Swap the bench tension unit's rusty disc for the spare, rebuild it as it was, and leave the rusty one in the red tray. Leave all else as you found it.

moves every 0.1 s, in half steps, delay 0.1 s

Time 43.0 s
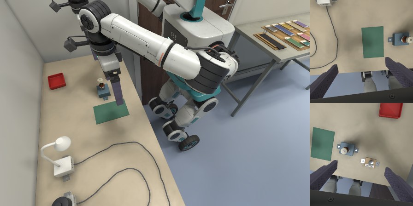C552 R435610409500600500457500590128e459556479 L469611348500600500457500590128e536561319

hold
B500500502
B500500507
B500500513
B501500520
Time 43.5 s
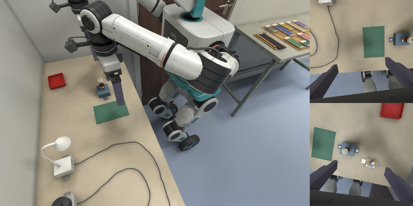C552 R436610407500600500455500590128e458556477 L471611347500600500455500589128e538561319

B501500527
R501500497 B501500533
L502500499 B501500539
B502500545
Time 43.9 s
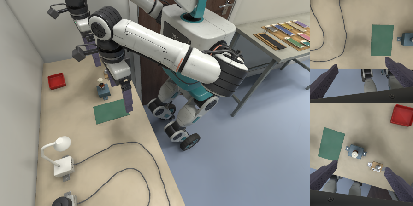C552 R439610394500600500447500585128e454556466 L479611338500600500447500585128e550561317

B502500551
B502500556
L502500499 B502500560
B502500564
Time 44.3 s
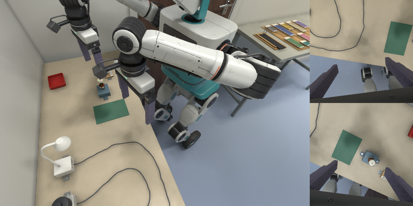C552 R447610373500600500433500574128e450556447 L496611324500600500433500574128e569561316

B502500569
R502500499 B503500573
B503500575
B503501577
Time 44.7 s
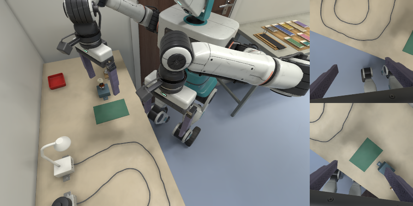C552 R463610348500600500418500558128e449556421 L522612312500600500418500557128e595561320

R500500500 B502501579
B502500581
B503500582
B503500583
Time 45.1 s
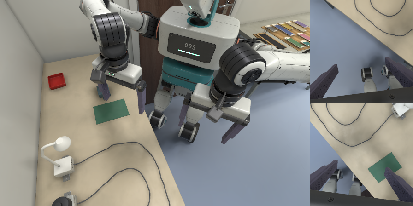C552 R487610326500600500406500535128e455556392 L553611305500600500406500535128e621561331

L502500499 B503500582
B503500581
B503500580
B502500578
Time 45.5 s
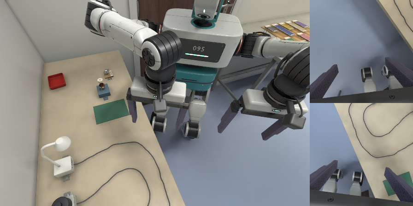C552 R515610309500600500401500511128e468556366 L585611306500600500401500510128e645561348

B502501576
B502501573
B503500570
B503500566
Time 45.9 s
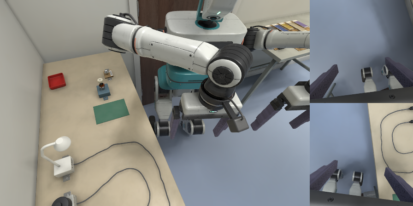C552 R544610301500600500401500488128e485556346 L613611314500600500401500488128e661561369

B502500561
B501500556
L498500501 B501500552
R497500499 L497500499 B502500546
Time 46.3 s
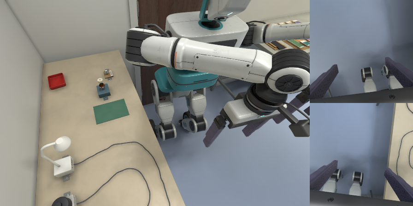C552 R568610300500600500405500470128e502556333 L632611325500600500405500470128e671561387

B502500540
B501500534
B501500528
B501500522
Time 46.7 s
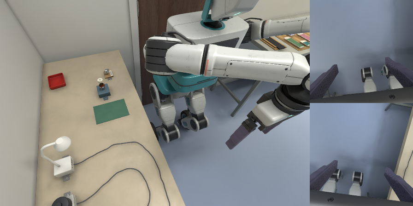C552 R582610301500600500408500460128e512556327 L643611333500600500408500460128e675561399

L499500498 B501500516
R497500499 B500500509
L497500499 B503500503
B513500500
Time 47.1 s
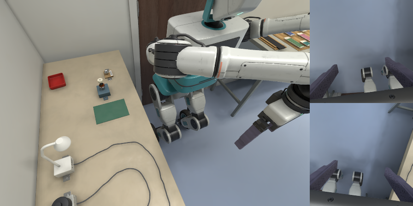C552 R586610301500600500410500457128e516556325 L646611335500600500410500457128e676561402

B529500499
B542500499
B547500500
L502500499 B543500500
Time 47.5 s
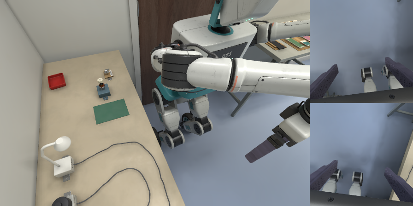C552 R592610286500600500410500457128e522556310 L653612320500600500410500457128e682561387

B531500500
B515500500
B502500497
B498500489
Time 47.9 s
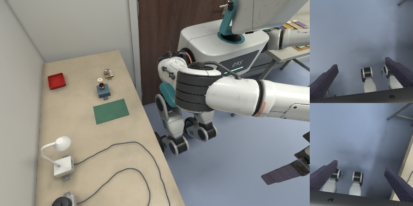C552 R596610278500600500410500457128e526556302 L657612311500600500410500457128e686561379

B499500478
B501500468
L498502497 B503500460
R497500499 L497500499 B503500452
